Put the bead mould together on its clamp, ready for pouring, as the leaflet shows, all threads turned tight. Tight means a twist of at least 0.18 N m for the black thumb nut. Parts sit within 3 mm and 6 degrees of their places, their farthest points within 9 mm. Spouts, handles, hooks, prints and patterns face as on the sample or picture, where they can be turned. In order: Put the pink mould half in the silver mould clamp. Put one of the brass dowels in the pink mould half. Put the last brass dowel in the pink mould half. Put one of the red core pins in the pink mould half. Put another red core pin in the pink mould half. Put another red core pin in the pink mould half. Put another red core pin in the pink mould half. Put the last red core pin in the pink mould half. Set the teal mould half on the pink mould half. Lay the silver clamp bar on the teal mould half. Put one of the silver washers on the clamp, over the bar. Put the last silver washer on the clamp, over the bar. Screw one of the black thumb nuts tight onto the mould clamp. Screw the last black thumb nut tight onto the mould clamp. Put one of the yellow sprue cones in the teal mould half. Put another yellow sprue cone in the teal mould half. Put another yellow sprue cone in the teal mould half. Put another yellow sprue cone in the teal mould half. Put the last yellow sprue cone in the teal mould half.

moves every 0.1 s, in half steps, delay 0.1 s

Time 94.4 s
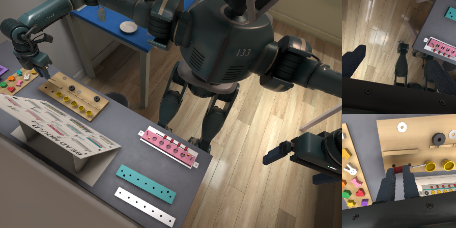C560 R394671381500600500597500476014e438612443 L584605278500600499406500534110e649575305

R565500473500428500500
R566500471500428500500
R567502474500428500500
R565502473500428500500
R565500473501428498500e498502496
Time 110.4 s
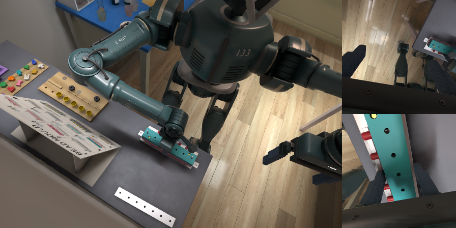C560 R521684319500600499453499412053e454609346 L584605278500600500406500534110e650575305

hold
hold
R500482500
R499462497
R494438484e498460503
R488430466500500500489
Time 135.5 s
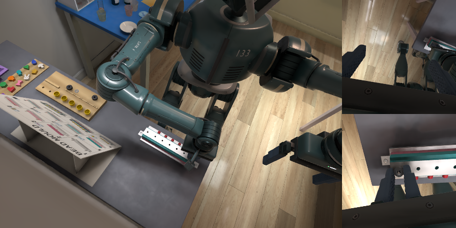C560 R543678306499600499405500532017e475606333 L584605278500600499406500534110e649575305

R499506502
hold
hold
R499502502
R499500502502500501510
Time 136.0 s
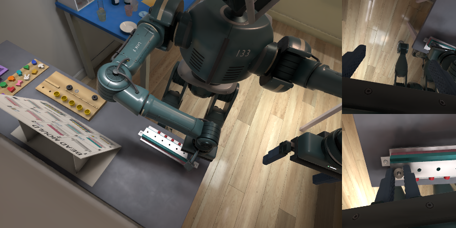C560 R543679306499600499405500532016e475606333 L584605278500600499406500534110e649575305

hold
hold
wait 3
R500498500
R501496498500500500497
hold
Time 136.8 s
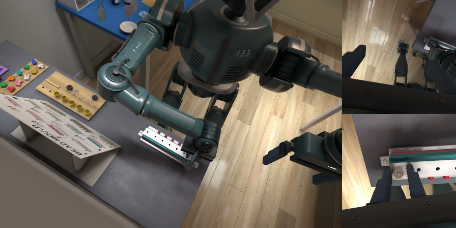C560 R543679307499600500405499532026e475606333 L584605278500600499406500534110e649575305

R500498500500500500497
hold
R500500500500500500497
hold
R500500500500500500497
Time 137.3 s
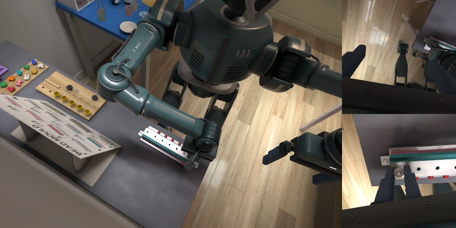C560 R543678306499600500405499532017e475606332 L584605278500600499406500534110e649575305

hold
hold
R502500501
R501502503
R502502504
hold
R502504504501500498500
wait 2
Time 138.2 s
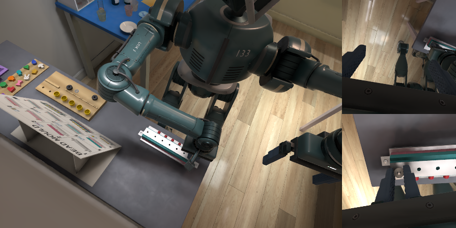C560 R543678306499600499405500533016e475606333 L584605278500600499406500534110e649575305

R501502503496500502500
R501502503491500503500
R500502500484500506500
R500500500481500507500
R500500500478500508500
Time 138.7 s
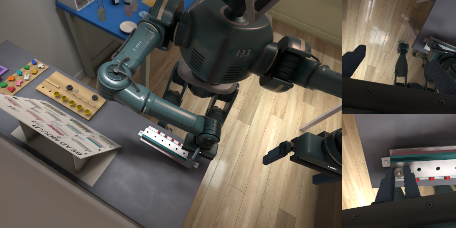C560 R543678306496599491406499533016e476604332 L584605278500600499406500534110e649575305

R500500500478500508500
R500500500478500508500
R500502500478500508500
R500502500478500508500
R500502500480500509500
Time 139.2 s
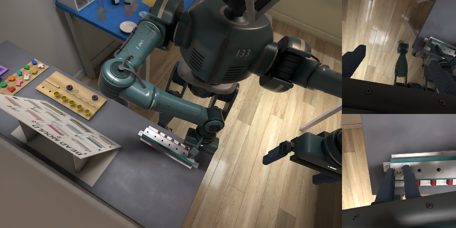C560 R543678306490595471406500533016e479601331 L584605278500600499406500534110e649575305

R500502500484500506500
R500502500491500503500
hold
hold
R500500500500500500500
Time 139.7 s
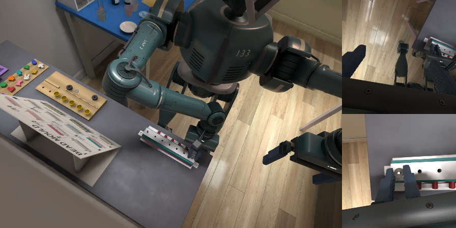C560 R543678306486591461405500533016e481600331 L584605278500600499406500534110e649575305

R500500500500500500510
hold
hold
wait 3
R497484501
R490468505502504501500
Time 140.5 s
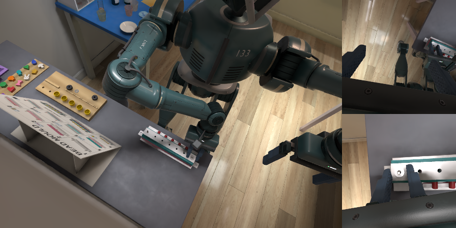C560 R543678306486591462405500533026e481600331 L584605278500600499406500534110e649575305

R468462520506512499500
R441466536510518495500
R419480548514524493500e420484539
R409494556517530492500e415492547
R407502559517532492500e411498557
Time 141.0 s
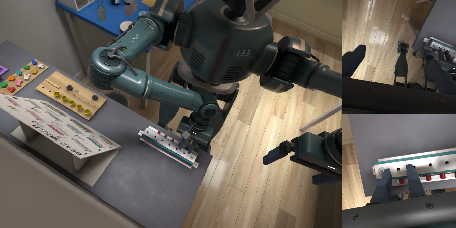C560 R530671314485594471411500546026e465595339 L584604278500600499406500534110e650574305

R406504558515530491500e411504569
R407502556514530490500e410504580
R408502558515530488500e412504593
R408502558515530488500
R408502558515530488500
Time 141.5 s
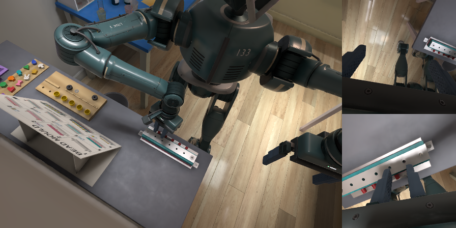C560 R506671329489599488427500569026e441597361 L584605278500600500406500534110e650575305

R407500556512528489500
R407500556509524489500
R408500555507520493500
R408500555506516494500
R406500554505512496500
